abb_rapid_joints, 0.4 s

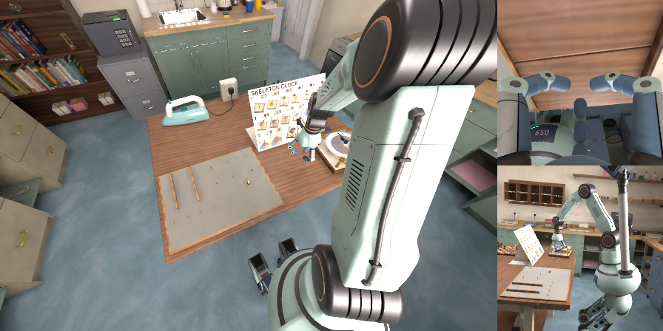R joints 30 19 113 7 40 93, 363 -220 108, -1 -1 -100, -60 -80 1, 28, tips 0 -22 133, 19 11 133, -19 11 133. Torso joints 222. Base. Head -24 55. Camera 41 181 679, 52 -23 -82, -41 -91 0
MoveAbsJ [29.7,18.8,112.9,6.6,40.0,92.7], vmax, fine, tool0;
g_MoveTo 28.0;
Set_thumb [0.0,-21.9,132.8];
Set_index [19.2,11.1,132.9];
Set_middle [-18.9,11.1,132.7];
Set_torso [222.4];
Set_base [0.0,0.0,0.0];
Set_head [-24.1,55.0];

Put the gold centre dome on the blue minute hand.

MoveAbsJ [15.0,16.4,120.8,4.4,33.3,108.2], vmax, fine, tool0;
g_MoveTo 27.8;
Set_thumb [0.0,-21.8,132.8];
Set_index [19.0,11.0,133.0];
Set_middle [-18.6,11.2,132.9];
Set_base [0.0,0.1,0.0];
Set_head [-23.9,54.9];
